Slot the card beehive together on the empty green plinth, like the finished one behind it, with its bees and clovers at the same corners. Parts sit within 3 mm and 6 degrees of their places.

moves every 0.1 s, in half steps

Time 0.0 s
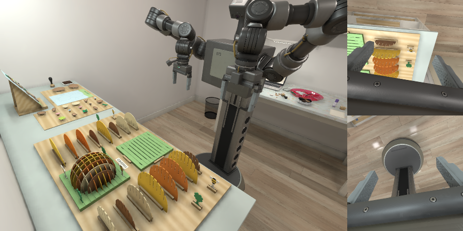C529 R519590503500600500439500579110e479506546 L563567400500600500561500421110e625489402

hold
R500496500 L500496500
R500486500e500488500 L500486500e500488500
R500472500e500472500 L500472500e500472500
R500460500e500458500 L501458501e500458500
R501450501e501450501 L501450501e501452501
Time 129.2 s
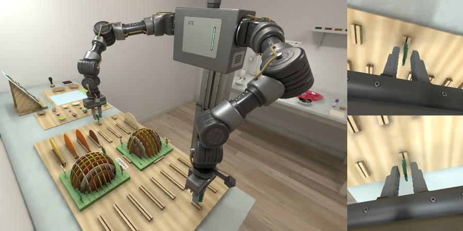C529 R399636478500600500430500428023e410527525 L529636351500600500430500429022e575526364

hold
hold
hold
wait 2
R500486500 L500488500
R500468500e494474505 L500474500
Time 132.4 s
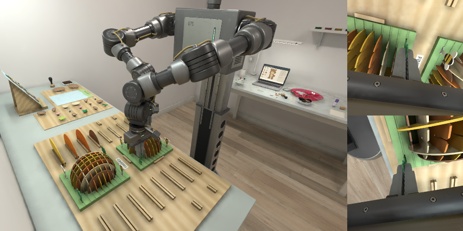C529 R475631452500600500430500428002e433531483 L472630397500600500430500429002e525529393

hold
R500502500 L500502500
R500506500 L500506500
R500510500 L500510500
R500512500 L500512500
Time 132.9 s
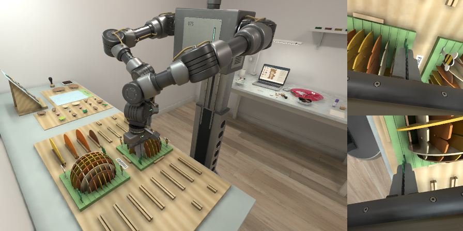C529 R475632452500600500430500428002e433532483 L472631397500600500430500429002e524530394

R500512500 L501512501
R501512501 L500512500
R500514500 L500512500
R500514500 L500514500
R500512500 L500512500
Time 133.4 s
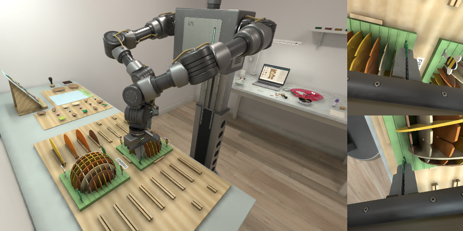C529 R475635452500600500430500428002e434534484 L472634397500600500430500429002e524532395

L500512500
L500512500
hold
hold
L499502499
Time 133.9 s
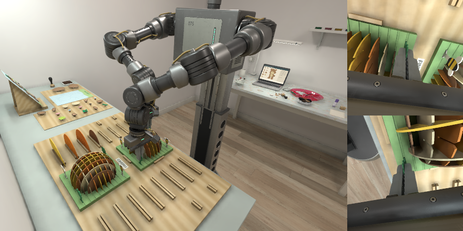C529 R475635452500600499430499428002e434535484 L472635397500600500430500429002e524532395

hold
hold
hold
L500500500500500500500
hold
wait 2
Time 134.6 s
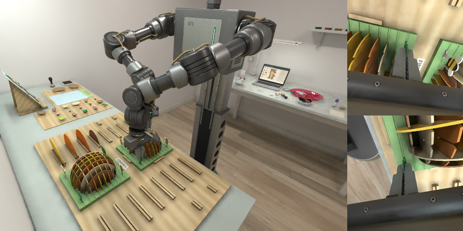C529 R475635452500600500430500428002e434535484 L472635397500600500430500429002e524532395

hold
R500502500500500500510 L500500500500500500510
R500502500500500500507 L500500500500500500507
hold
hold
hold
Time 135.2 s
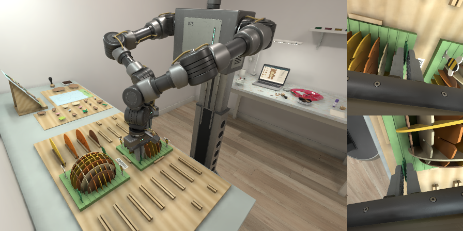C529 R475635452500600500430500428008e434535484 L472635397500600500430500429008e524532395

R500500500
R500496500 L500496500
R500490500 L500488500
R500478500 L501466501
R500462500 L501436501
R499450501 L511416498
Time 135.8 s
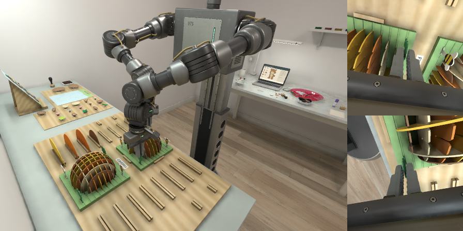C529 R475632452500600500430500428008e433532483 L472629397500600500430500429008e525528393

R497442505 L529410493
R488446519 L557420486500500500514
R478454530 L582434481e575446431
R466466546500502500514 L599446479e582450430
R456478558 L605450476
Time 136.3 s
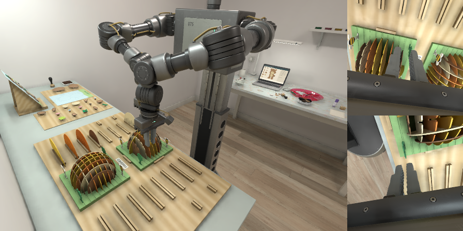C529 R471620457500600499430499429008e427524488 L486611394499600500430499429022e539514378

R451486568 L606450478
R448492571e456486568 L606452478
R449492569e456480571 L606452478
R448492568e462486574 L609452475
R454492563503500500500 L605456476
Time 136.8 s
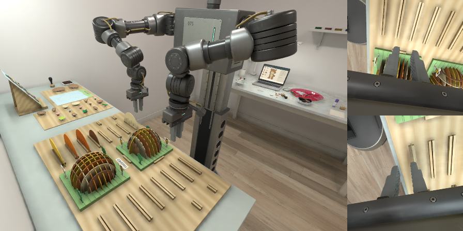C529 R459617473500600499430499429022e416520506 L512599388499600499430499429022e563505366

R462492553 L596458479e595464477
R471494539 L579466480e573458489
R480498529 L556476488e551460494
R489500515 L532486493
R494500505
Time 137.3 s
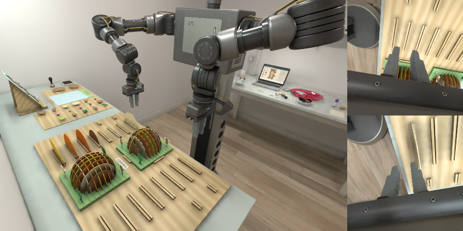C529 R453616482500600500430500429022e411518517 L529591384499600500430499429022e580497363

L503500497
hold
hold
R495504494
R488512489
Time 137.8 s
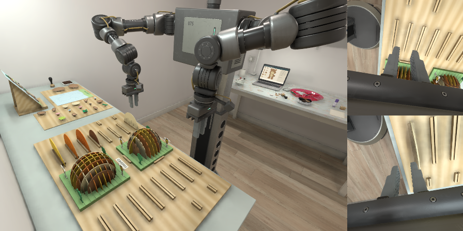C529 R452616482500600500430500429022e411518517 L529591384500600500430500429022e580497363

R479524479
R475534474
R479550479
R487560488
R495552494
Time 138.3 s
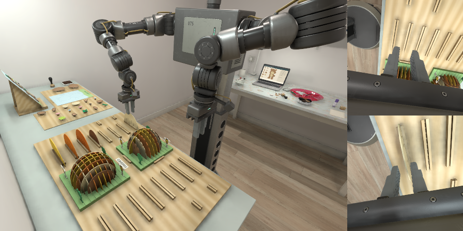C529 R447624478500600500430500429022e412525516 L529591384500600500430500429022e580497363

R499534499
R500516500
hold
hold
R500500500500500500478
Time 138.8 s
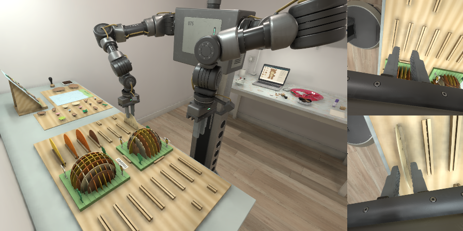C529 R447630477500600500430500429022e413529516 L529591384500600500430500429022e580497363

hold
hold
hold
hold
hold
R500490500
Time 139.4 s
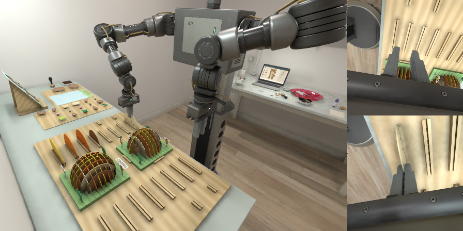C529 R447630477500600500430500429002e413529516 L529591384500600500430500429022e580497363

R500476500
R500452500e491460502
R500430500e490444504
R500410500e490432506
R501400501e493426507
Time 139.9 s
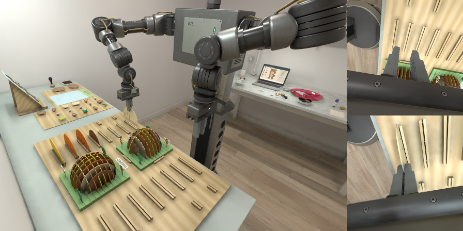C529 R447620477500600500430500429002e411519517 L529591384500600500430500429022e580497363

R501402501e495426507 Le500502500
R501416501e497434508
R501438499
R500460500
R500482500
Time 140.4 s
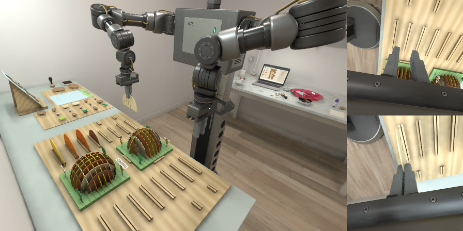C529 R447600477500600500430500429002e411505518 L529591384500600500430500429022e580497363

hold
hold
hold
B500500507
B500500518
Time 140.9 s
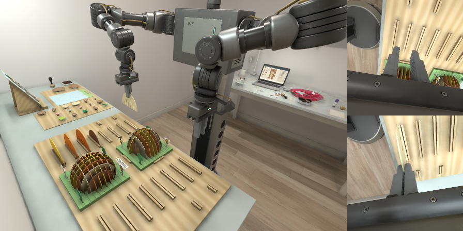C529 R447599476500600500430500428002e411505518 L530591384500600500430500428022e581497363

R501500499 L503500500 B500500533
L504500499500498500500 B500500546
R504498496 L506500497 B500500557
R504498496 B500500565
B500500572
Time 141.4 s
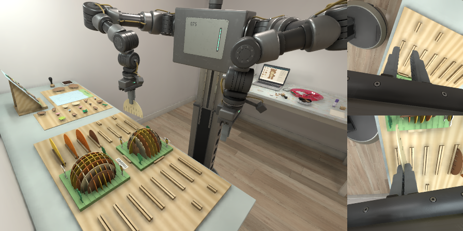C529 R455599458500600500443500418002e412505492 L552591381500600500444500417022e606497368

R500500500500498500500 L501500501 B500500578
B500500579
L503500500 B500500578
B500500575
B500500570
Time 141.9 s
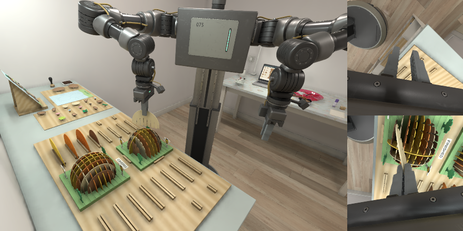C529 R475599431500600500469500405002e424505452 L590591384500600500469500405022e645497387

B500500561
B500500552
L496498501 B500500540
B500500527
R497500503 B500500514
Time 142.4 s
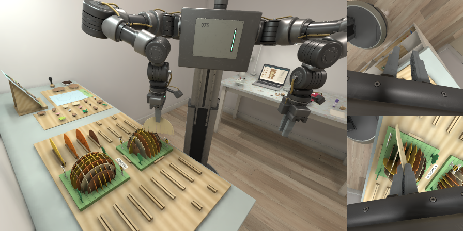C529 R491599417500600500486500401002e437505429 L612591391500600500486500401022e665497403

R494500503499502499500 L494500500
hold
hold
hold
hold
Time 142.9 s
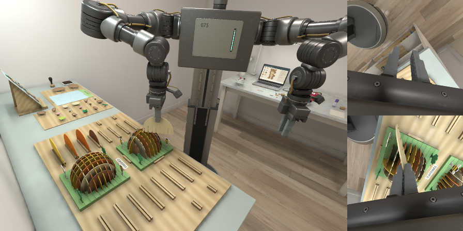C529 R490599417500600500486500401002e437505429 L612591391500600500487500401022e666497404

R500490500
R494484500500496500500
R489482499500474500500
R484486501500450500500
R483490499500432500500
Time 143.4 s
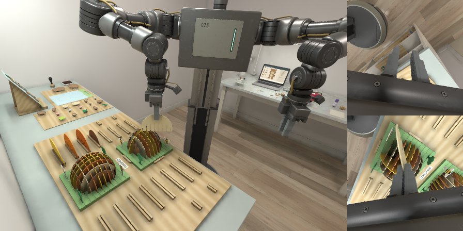C529 R489596417500600500501500400002e435503430 L612591391500600500487500401022e666497404

R482494498499428501500
R482496498500428503500
R483500499500428503500e493490507
R486502499500430500500
R486508499500438500500
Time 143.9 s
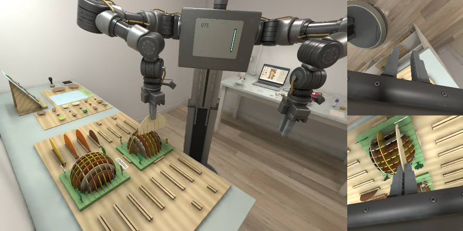C529 R485596417500600500558500418002e432501433 L612591391500600500487500401022e666497404

R486520499500460500500
R486534499
R492536500
R496530498
R500518500
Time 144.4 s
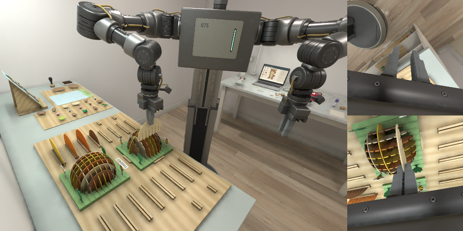C529 R482603416500600500571500430002e431506433 L612591391500600500487500401022e666497404

hold
hold
hold
hold
R499504501
R499510501
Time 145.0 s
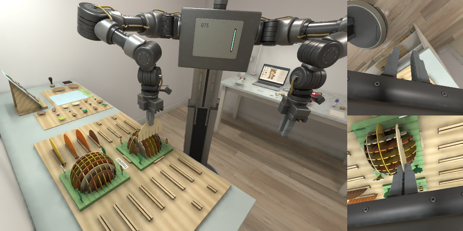C529 R482603416500600500571500430002e431507433 L612591391500600500487500401022e666497404

R499524501
R500534500
R500542500
R500542500
R500536500
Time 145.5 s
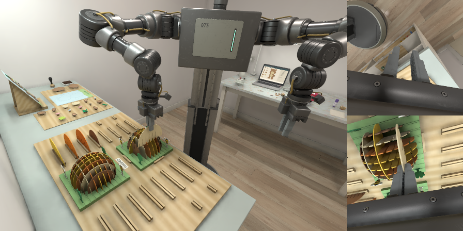C529 R482611416500600500571500430002e432513433 L612591391500600500487500401022e666497404

R499530501e503514497
R499524501
R500522500
R500520500
R500518500
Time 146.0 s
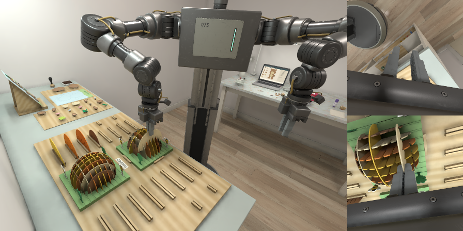C529 R482617417500600500571500430002e432516432 L612591391500600500487500401022e666497404

R500512500
hold
hold
R500502500500500500510
R500500500500500500507
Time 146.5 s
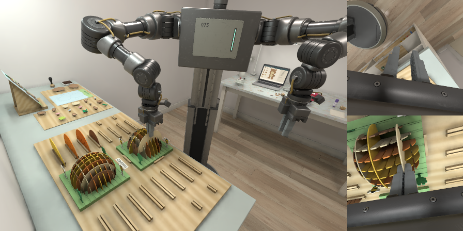C529 R482618417500600500571500430002e433518432 L612591391500600500487500401022e666497404

hold
hold
R500494500
R500468500
R501444499
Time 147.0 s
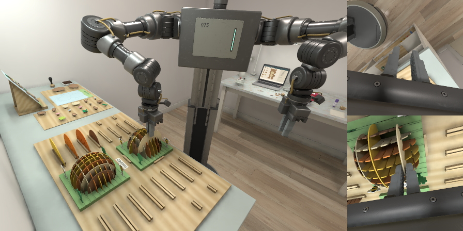C529 R482617417500600500571500430007e432516432 L612591391500600500487500401022e666497404

R509452492
R515480487
R513510488
R507524493
R499534499
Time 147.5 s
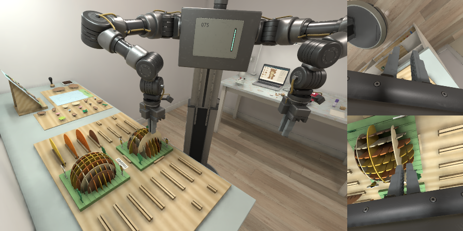C529 R484613414499600500571500430007e434514431 L612591391500600500487500401022e666497404

R499534501
R499536501
R500534500
R500528500
R500520500
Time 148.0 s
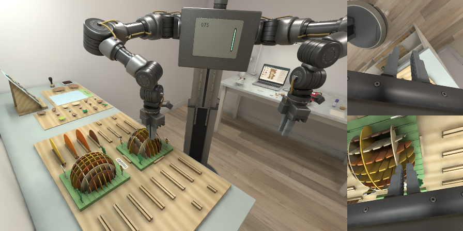C529 R484620414500600500571500430007e435520430 L612591391500600500487500401022e666497404

hold
R499506501
hold
hold
hold
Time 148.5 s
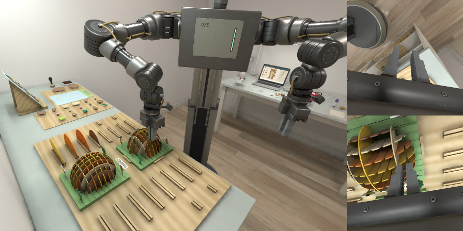C529 R484621414499600499571500430007e435520431 L612591391500600500487500401022e666497404

R500492500
R499478501
R494456503e490460504
R485444508500502500500
R462448515500522500500
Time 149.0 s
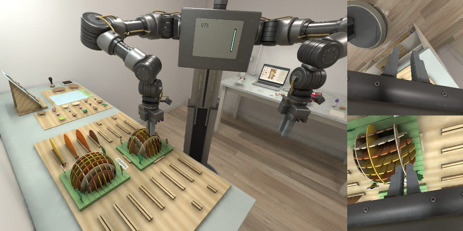C529 R483614415500600499571500429007e433515431 L612591391500600500487500401022e666497404

R439466525500544500515
R413488535500560500500
R399502540500564500500
R393510542501566499500
R394510544500566500500
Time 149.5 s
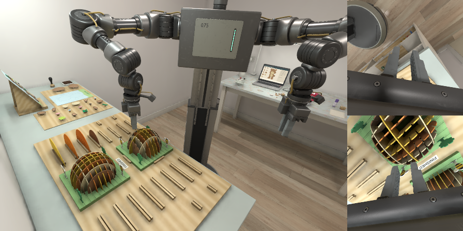C529 R460611424500600500527500404022e417513449 L612591391500600500487500401022e666497404

R396510542500568500500e438500598
R396510542500568500500
R396510539500566500500
R396510542501566501500
R394510541501566501500
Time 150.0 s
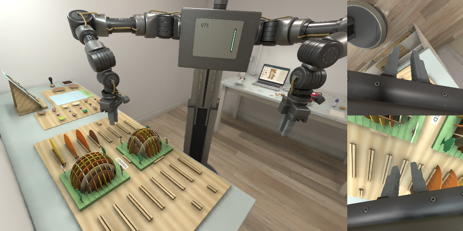C529 R435614434500600500471500404022e404514473 L612591391500600500487500401022e666497404

R396510542500566500500
R401510540500562500500
R414508536500556500500
R436506525499540501500
R458502516499526501500
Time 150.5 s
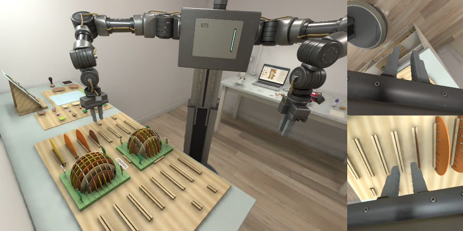C529 R415616442500600500433500426022e399515491 L612591391500600500487500401022e666497404

R481502506501512501500
R494500503
hold
hold
hold
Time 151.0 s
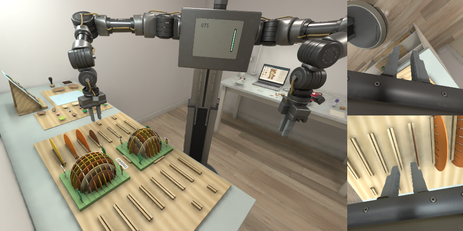C529 R413616443500600501430500429022e399515492 L612591391500600500487500401022e666497404

R496506496
R491516490e502500485
R481532482e504502475
R476546476e506506465
R477558477
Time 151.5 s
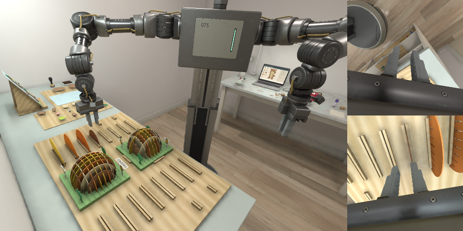C529 R410623439500600501430500429022e400516488 L612591391500600500487500401022e666497404

R484560482497500500500
R492550491
R496534498
R500516500
hold
